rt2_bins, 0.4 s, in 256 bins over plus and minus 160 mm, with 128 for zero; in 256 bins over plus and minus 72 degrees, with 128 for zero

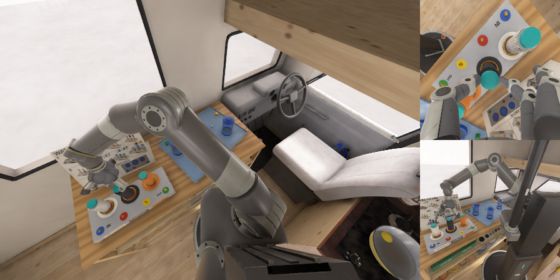R 216 610 188, -20 6 -98, 30 95 0, 35, tips 0 -31 175, 30 98 175, 0 27 178, -30 96 176. Base. Camera 10 154 897, 55 -3 -84, -5 -100 0

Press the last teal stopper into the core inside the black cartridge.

0 128 128 120 128 128 128 222 128 128 128 128 128 128 128 127 128 128 128 128 128 128 128
